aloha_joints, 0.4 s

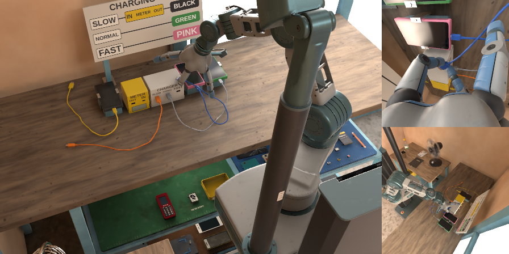R joints 54 -77 25 98 -10 34 -104, 598 104 97, 29 28 -92, -70 72 0, 12, tips 0 -15 157, 113 0 147, 0 16 157, -112 0 147. Torso joints 583. Base. Camera -489 534 1123, 62 -26 -74, -38 -92 0
[0.948, -1.341, 0.444, 1.717, -0.179, 0.588, -1.822, 0.07, 0.000, -0.015, 0.157, 0.113, 0.000, 0.147, 0.000, 0.016, 0.157, -0.112, 0.000, 0.147, 0.583, 0.000, 0.000, 0.000]

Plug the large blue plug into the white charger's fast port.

[0.948, -1.340, 0.452, 1.720, -0.179, 0.583, -1.824, 0.00, 0.000, -0.012, 0.156, 0.112, 0.000, 0.148, 0.000, 0.011, 0.155, -0.112, 0.000, 0.148, 0.583, 0.000, 0.000, 0.000]
